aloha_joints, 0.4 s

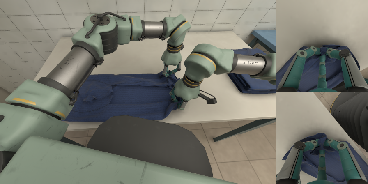R joints 90 33 -90 127 -127 111 118, 379 -119 51, 1 -2 -100, -50 87 -2, 5, tips 0 -12 145, 8 4 143, -9 6 143. L joints 95 0 -100 66 -109 94 -54, 562 -64 50, 2 -7 -100, 0 -100 7, 4, tips 0 11 144, 8 -3 143, -9 -4 143. Torso joints 265. Base. Head 11 54. Camera 98 14 490, 57 12 -82, 20 -98 0
[1.660, 0.007, -1.745, 1.143, -1.902, 1.645, -0.948, 0.03, 0.000, 0.011, 0.144, 0.008, -0.003, 0.143, -0.009, -0.004, 0.143, 1.565, 0.584, -1.566, 2.221, -2.216, 1.945, 2.053, 0.04, 0.000, -0.012, 0.145, 0.008, 0.004, 0.143, -0.009, 0.006, 0.143, 0.265, 0.000, 0.000, 0.000, 0.199, 0.948]

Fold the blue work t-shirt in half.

[1.705, 0.202, -1.675, 1.369, -1.880, 1.612, -0.900, 0.05, 0.000, -0.005, 0.134, -0.013, 0.007, 0.128, 0.012, 0.007, 0.128, 1.640, 0.438, -1.505, 2.205, -2.152, 2.036, 2.139, 0.05, 0.000, 0.006, 0.134, -0.013, -0.007, 0.127, 0.012, -0.007, 0.128, 0.265, 0.000, 0.000, 0.000, 0.198, 0.948]
